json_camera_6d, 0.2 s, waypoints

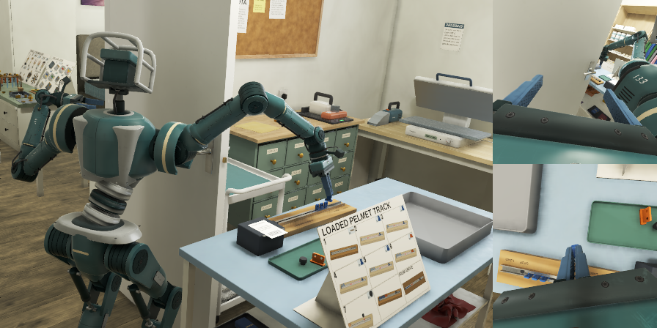R 295 100 1779, 28 95 11, -45 23 -86, 4. L -606 -238 2024, 99 14 6, 2 29 -96, 110. Base. Camera 796, 8 -95 -31
{"right": {"position": [0.295, 0.100, 1.779], "rotation": [0.849, -0.187, -0.495, -0.451, 0.232, -0.862], "gripper": 0.004}, "left": {"position": [-0.606, -0.238, 2.024], "rotation": [0.151, -0.948, -0.280, 0.020, 0.286, -0.958], "gripper": 0.110}, "base": [0.000, 0.000, 0.000]}

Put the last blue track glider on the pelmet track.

{"right": {"position": [0.305, 0.093, 1.811], "rotation": [0.904, -0.226, -0.363, -0.299, 0.272, -0.915], "gripper": 0.000}, "left": {"position": [-0.606, -0.238, 2.024], "rotation": [0.151, -0.948, -0.280, 0.020, 0.287, -0.958], "gripper": 0.110}, "base": [0.000, 0.000, 0.000]}
